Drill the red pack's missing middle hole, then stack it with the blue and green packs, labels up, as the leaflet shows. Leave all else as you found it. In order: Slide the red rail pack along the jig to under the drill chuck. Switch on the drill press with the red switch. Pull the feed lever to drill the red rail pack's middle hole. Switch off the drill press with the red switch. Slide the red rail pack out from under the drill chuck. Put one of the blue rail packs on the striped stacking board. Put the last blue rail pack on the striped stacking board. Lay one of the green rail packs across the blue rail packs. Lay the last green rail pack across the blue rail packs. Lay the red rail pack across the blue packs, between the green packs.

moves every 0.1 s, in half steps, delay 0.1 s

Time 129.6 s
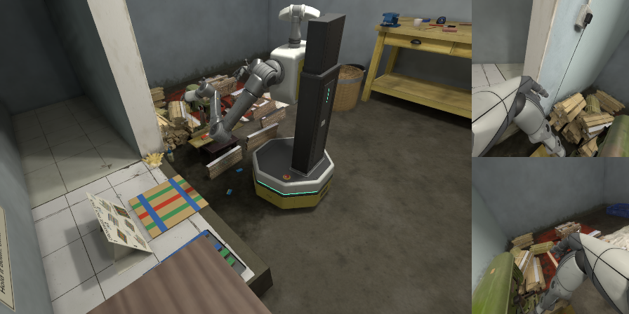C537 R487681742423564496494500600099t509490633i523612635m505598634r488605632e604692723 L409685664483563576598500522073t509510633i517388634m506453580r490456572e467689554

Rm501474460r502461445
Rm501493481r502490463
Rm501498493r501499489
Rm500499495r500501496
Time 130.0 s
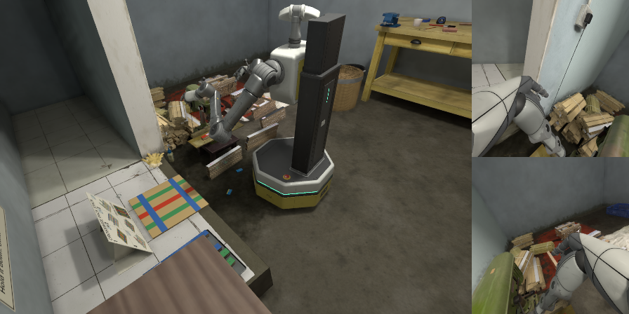C537 R487681742423564496494500600072t509490633i517608636m506548585r489543576e604692723 L409685664483563576598500522073t509510633i517388634m506453580r490456572e467689554

Rm500500496
Rr500501498
hold
R502502499 L502502499
R502510499e498512501 L502510499e500512503
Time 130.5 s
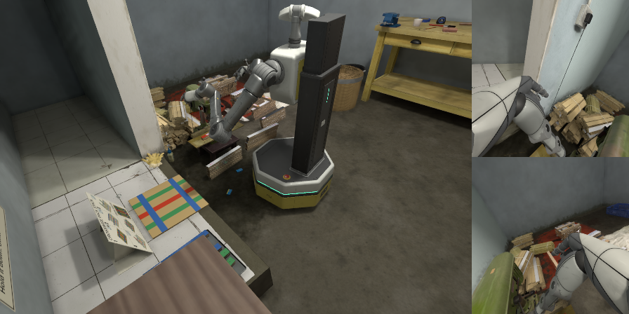C537 R487681742423564496494500600071t509490633i517608636m506547580r489544572e604692723 L409685664483563576598500522073t509510633i517388634m506453580r490456572e467689554

R502520499e498522501 L502520499e498522501
R500530500e497532502 L500528500e497532502
R500536500e498538501 L500534500e498538504
R502544499e499544498 L502544499e501546502
